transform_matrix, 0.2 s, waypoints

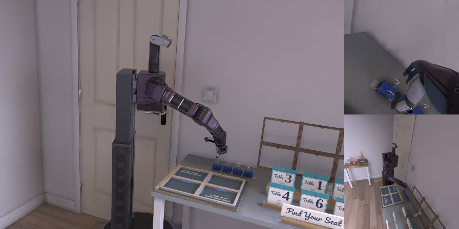R 479 -39 88, 0 0 -100, 37 93 0, 28, tips 13 12 90, 13 67 91, 5 37 63, -8 34 56, -18 33 50. Base. Camera 170 -1879 838, 0 97 -26, 100 1 6
matrix: -0.931 0.365 -0.002 0.479 0.365 0.931 0.000 -0.039 0.002 -0.001 -1.000 0.088; gripper: 0.028; thumb: 0.013 0.012 0.090; index: 0.013 0.067 0.091; middle: 0.005 0.037 0.063; ring: -0.008 0.034 0.056; little: -0.018 0.033 0.050
base: 0.000 0.000 0.000

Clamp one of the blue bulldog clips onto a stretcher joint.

matrix: -0.931 0.365 -0.001 0.478 0.365 0.931 0.000 -0.040 0.001 -0.001 -1.000 0.088; thumb: 0.013 0.011 0.090
